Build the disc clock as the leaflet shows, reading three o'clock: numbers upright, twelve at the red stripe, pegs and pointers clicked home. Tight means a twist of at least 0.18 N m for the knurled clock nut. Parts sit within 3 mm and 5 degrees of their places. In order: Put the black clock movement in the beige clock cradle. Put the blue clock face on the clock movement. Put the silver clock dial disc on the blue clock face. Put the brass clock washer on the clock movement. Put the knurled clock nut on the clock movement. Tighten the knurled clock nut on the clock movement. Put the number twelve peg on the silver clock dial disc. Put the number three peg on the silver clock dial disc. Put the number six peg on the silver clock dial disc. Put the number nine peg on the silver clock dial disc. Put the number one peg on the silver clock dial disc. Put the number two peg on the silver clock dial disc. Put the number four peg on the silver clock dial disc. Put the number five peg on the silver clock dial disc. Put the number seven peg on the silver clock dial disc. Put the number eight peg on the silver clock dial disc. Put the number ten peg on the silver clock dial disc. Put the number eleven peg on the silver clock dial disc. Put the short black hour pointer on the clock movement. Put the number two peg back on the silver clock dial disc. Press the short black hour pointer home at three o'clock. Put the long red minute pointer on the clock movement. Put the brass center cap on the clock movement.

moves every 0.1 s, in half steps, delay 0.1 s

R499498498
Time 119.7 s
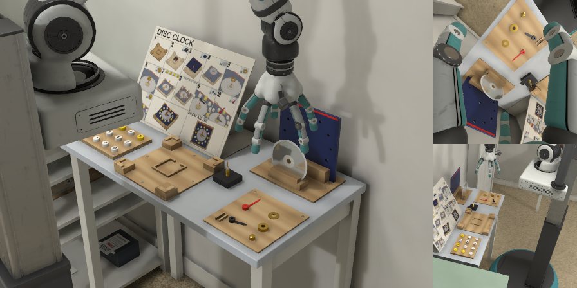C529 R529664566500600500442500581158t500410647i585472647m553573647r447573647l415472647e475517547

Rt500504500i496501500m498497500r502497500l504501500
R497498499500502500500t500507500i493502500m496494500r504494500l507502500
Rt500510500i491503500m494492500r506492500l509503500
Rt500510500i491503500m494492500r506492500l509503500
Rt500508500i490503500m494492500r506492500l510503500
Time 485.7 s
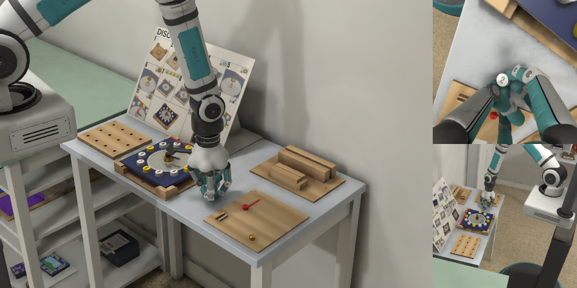C529 R489718585500600500592500539025t500528600i516496647m510513647r490514646l484497647e457560572

hold
Ri506498500l494498500
Ri506498499l494498499
Ri506497499l494497499
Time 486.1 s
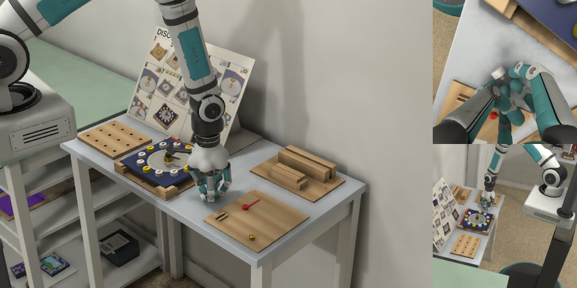C529 R489718585500600500592500539025t500528599i522494647m510513647r490514646l478495647e457560572

Ri506497499l494497499
Ri507497500l493496500
Ri508497500l492496500
Rt500500501i507497501l493497501
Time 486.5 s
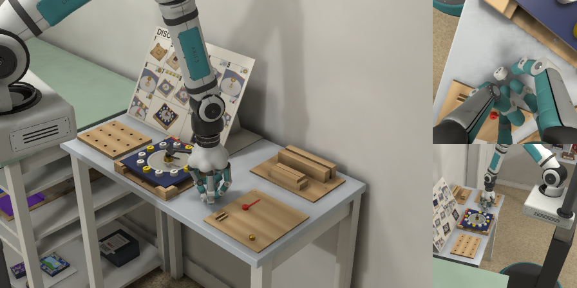C529 R489718585500600500592500539025t500528599i530491646m510513647r490514646l470491646e457560572

hold
hold
R499486498
R499470498
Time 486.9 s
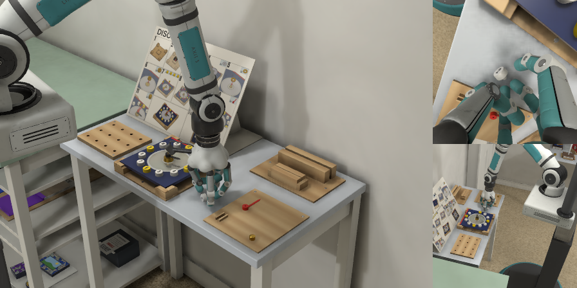C529 R489717585500600500592500539025t500528600i534489647m510513647r490514646l466489647e457559572

R499460498
R499460498
R500464500
R500470500
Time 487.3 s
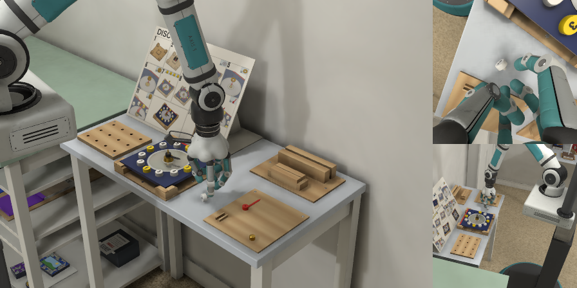C529 R489709585500600500592500539025t500528601i534489647m510513647r490514646l466489647e453552570

R499482498
hold
hold
hold
R493498498504498488500
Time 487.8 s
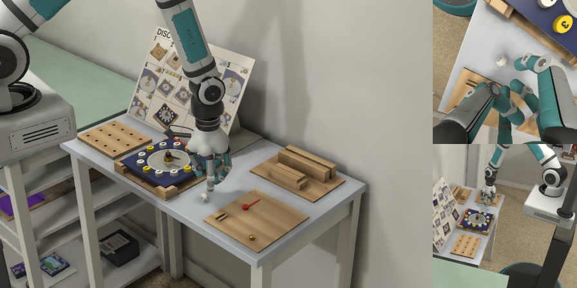C529 R489707585500600500592500539025t500528600i534489647m510513647r490514646l466489647e452551570

R487498494508498474500
R483496493513498466500
R483496493518496460500
R484500491519496457500
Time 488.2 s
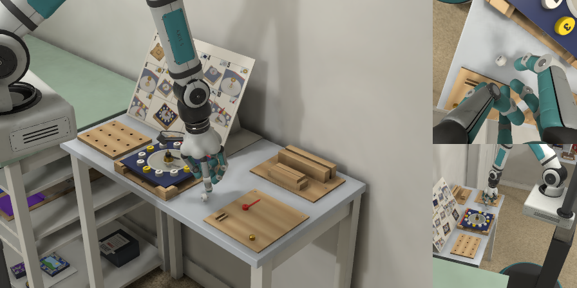C529 R487707584519598508589479539025t500528600i534489647m510513647r490514646l466489647e449547569

R484500491518498455500
R485500493519498457500
R483502493519498457500
R483506493519500459500
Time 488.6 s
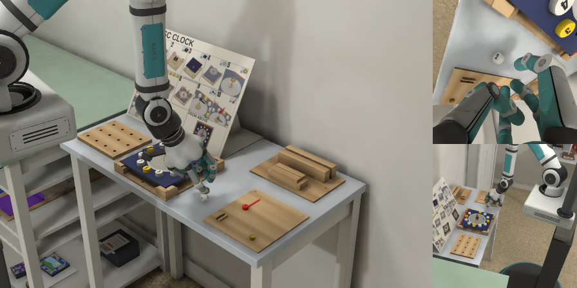C529 R485707583549585521577447536025t500528600i534489647m510513647r490514646l466489647e454554569

R482514491518502466500
R492526494512500479500
R503534501
R505524502
